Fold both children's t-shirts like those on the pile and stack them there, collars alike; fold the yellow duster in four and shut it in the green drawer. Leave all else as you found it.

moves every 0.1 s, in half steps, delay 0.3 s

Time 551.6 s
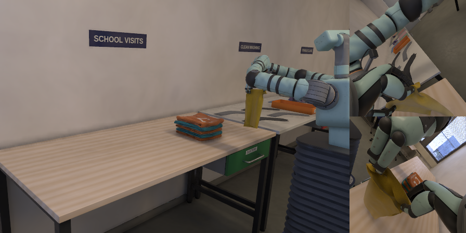C513 R628568740500600500433500426002t513533603i518547604m503548604e710536737 L646560722500600500451500413000t513464602i518453604m503453604e607535637

hold
hold
hold
hold
hold
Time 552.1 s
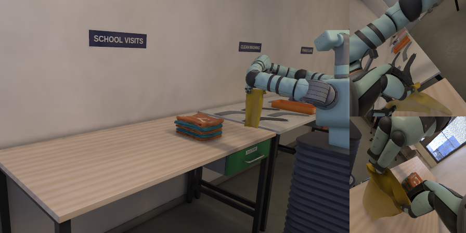C513 R628568740500600500433500426002t513533603i518547604m503548604e710536737 L646560722500600500451500413000t513464602i518453604m503453604e607535637

hold
hold
hold
hold
hold
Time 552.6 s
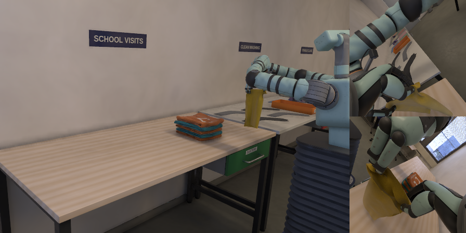C513 R628568740500600500433500426002t513533603i518547604m503548604e710536737 L646560722500600500451500413000t513464602i518453604m503453604e607535637

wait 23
R508498502 L512496510500496500500
R516498508500498500500 L524498522500494500500
R520498512 L529500529500494500500
R520500512e500514504 L529498529502494500500
R518500512500498500500 L527498527502494500500
R516498510 L528498525500494500500
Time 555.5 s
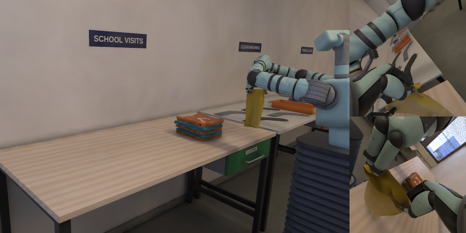C513 R630568742500600500434500425002t513533603i518547604m503548604e711537738 L650560727500600500454500411000t513464602i518453604m503453604e611534642

R516496508500498500500 L528498525502492500500
R516498508 L526498525502492500500
R510498504 L516498512
hold
R500498496 L500496496
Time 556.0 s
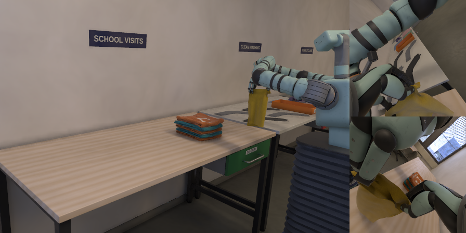C513 R635568746500600500435500424002t513533603i518547604m503548604e714539739 L658561735500600500460500408000t513464602i518453604m503453604e619532649

L498496496
hold
hold
hold
hold
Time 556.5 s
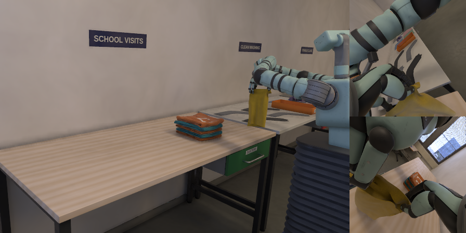C513 R635568747500600500435500424002t513533603i518547604m503548604e714539739 L658561736500600500460500408000t513464602i518453604m503453604e620532649

hold
hold
hold
hold
hold
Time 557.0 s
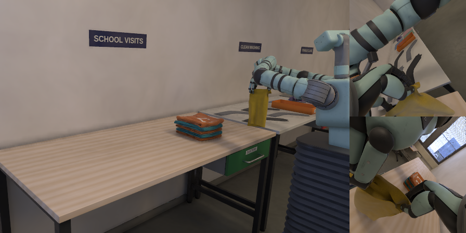C513 R635568747500600500435500424002t513533603i518547604m503548604e714539739 L658561736500600500460500408000t513464602i518453604m503453604e620532649

hold
hold
R496510490 L494516488500500502500
R490522484500498500500 L486532480
R484520480500500500500 L479526474500502500500
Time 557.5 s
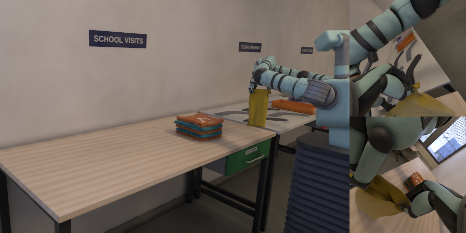C513 R635568747500600500435500424002t513533603i518547604m503548604e714539739 L658561736500600500460500408000t513464602i518453604m503453604e620532649

R480514478 L475516469500504500500
R478512476500502500500 L473512467500504500500e472508477
R480512476500502500500 L473510467
R480512476500504500500 L473512467498504500500
R480514476 L473512467
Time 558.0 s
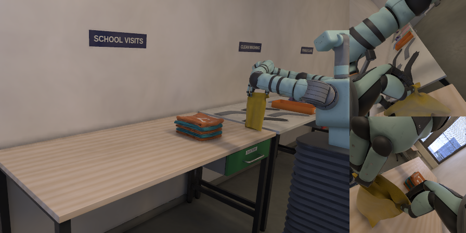C513 R631574743500600500435500424002t513533603i518547604m503548604e712542739 L653568730499600500458500409000t513464602i518453604m503453604e614537645

R478516476 L473514467500504500500
R477516474 L473518467500506500500
R475518471 L473518469500506500500
R477518472 L473516469500504500500
R477518472 L475516469498504500500
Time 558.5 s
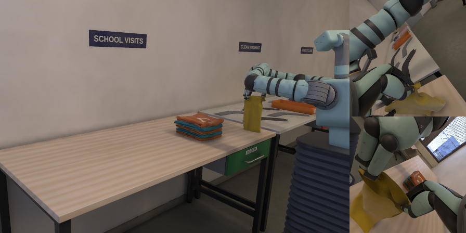C513 R625578737501600500433500426002t513533603i518547604m503548604e708544736 L645572722499600500455500411000t513464602i518453604m503453604e606540636

R477520472 L475518467498506500500
R477526472 L471526465
R475534469 L469534463
R473538469 L469538463
R473536469 L469538465
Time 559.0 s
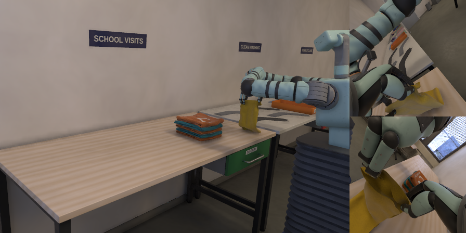C513 R618585729501600500433500425002t513533603i518547604m503548604e702547732 L637578714499600500451500413000t513464602i518453604m503453604e599545628

R479534474 L473534469
R484532478 L480532476
R486532480 L482532480
R488530482 L484530480
R494516488 L492516486
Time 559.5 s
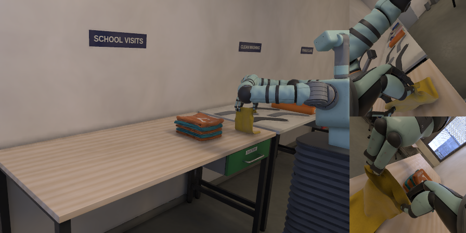C513 R610596722501600500433500425002t513533603i518547604m503548604e695552725 L629589705500600500451500413000t513464602i518453604m503453604e594552617

L498502496
L502498500
hold
hold
hold
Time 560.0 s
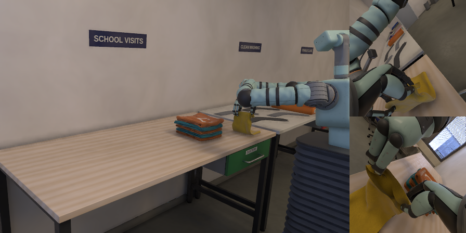C513 R607601719500600500433500426002t513533603i518547604m503548604e691555721 L625595701500600500451500413000t513464602i518453604m503453604e593556612

hold
R504496500 L502496500
R506496500
hold
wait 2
R512474506 L512472508
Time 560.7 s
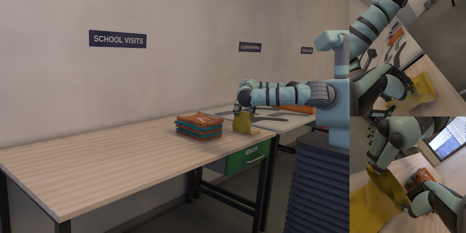C513 R607601719500600500433500426002t513533603i518547604m503548604e692555722 L625595702499600500451500413000t513464602i518453604m503453604e593556612

R520450514e516472520 L520448516
R526440519 L524440518
R526440519 L524440518
R524442518500500500500 L522440518502500498500
R522444518 L520442516
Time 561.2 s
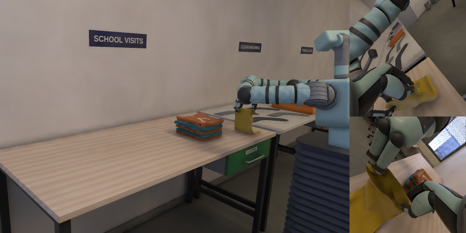C513 R610595722500600500433500426002t513533603i518547604m503548604e694552725 L628588704499600500451499413000t513464602i518453604m503453604e594552615

R518442514500500500500 L518442514
R516438512 L516440512
R518440510 L516438510
R518440510 L516440510
R516440510 L516440512
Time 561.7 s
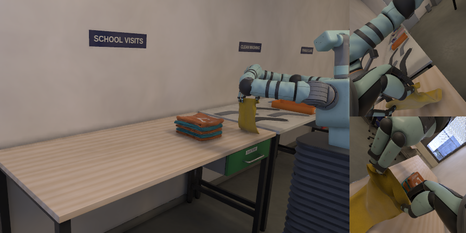C513 R615579727500600500433500426002t513533603i518547604m503548604e699545730 L633572709500600500451501413000t513464602i518453604m503453604e596543622

R514444510 L514444510
R510464504 L508464504
L504486500
hold
hold
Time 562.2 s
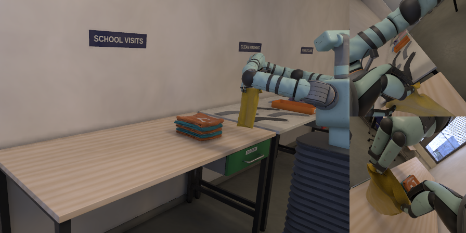C513 R619564730500600500433500426002t513533603i518547604m503548604e701537731 L637557713500600500451501413000t513464602i518453604m503453604e599533627

R502498498
hold
L502498496
hold
hold
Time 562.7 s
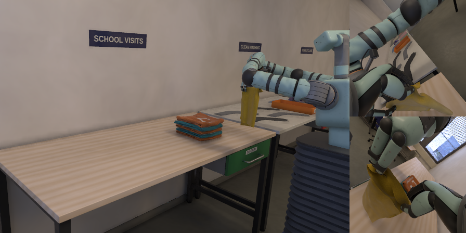C513 R619563730500600500433500426002t513533603i518547604m503548604e701536731 L637556713500600501451501413000t513464602i518453604m503453604e600532627

hold
hold
hold
hold
hold
